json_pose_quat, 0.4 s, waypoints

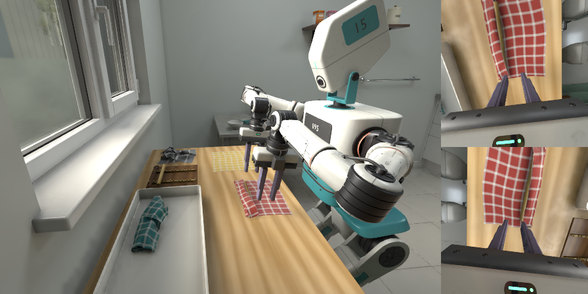R 367 -61 66, 12 9 -99, 99 2 12, 34. L 363 147 67, 12 -8 -99, -99 -2 -12, 34. Base. Camera 561 803 485, -7 -94 -34, -100 8 -1
{"right": {"position": [0.367, -0.061, 0.066], "rotation": [0.012, 0.697, 0.713, 0.073], "gripper": 0.034}, "left": {"position": [0.363, 0.147, 0.067], "rotation": [0.014, -0.709, 0.701, -0.074], "gripper": 0.034}, "base": [0.000, 0.000, 0.000]}

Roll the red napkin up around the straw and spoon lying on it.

{"right": {"position": [0.304, -0.060, 0.046], "rotation": [-0.022, 0.700, 0.712, 0.038], "gripper": 0.031}, "left": {"position": [0.301, 0.143, 0.046], "rotation": [-0.022, -0.712, 0.701, -0.038], "gripper": 0.031}}
